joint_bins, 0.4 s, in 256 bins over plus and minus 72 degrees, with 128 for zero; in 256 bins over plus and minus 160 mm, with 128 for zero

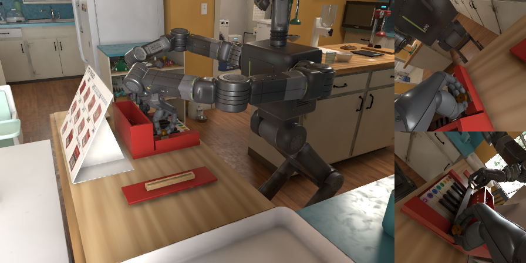R joints 111 61 -112 94 129 -60 -71, 484 -259 953, 14 -1 -99, 1 100 -1, 18, tips 13 28 124, 23 62 125, 6 59 124, -10 41 57, -22 41 51. L joints 95 3 -88 53 120 -104 -123, 484 -22 953, 10 -13 -99, 99 9 9, 17, tips 15 -31 124, 23 -63 125, 5 -64 125, -10 -41 57, -21 -41 52. Torso joints 262. Base. Camera 835 928 1416, -41 -81 -42, -89 45 1

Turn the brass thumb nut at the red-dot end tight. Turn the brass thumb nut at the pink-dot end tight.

123 124 133 120 134 115 109 53 122 117 131 129 132 129 128 131 129 128 128 128 128 127 129 127 134 130 136 129 138 146 54 129 149 136 129 119 130 128 119 132 129 129 129 128 128 128 128 128 128 128
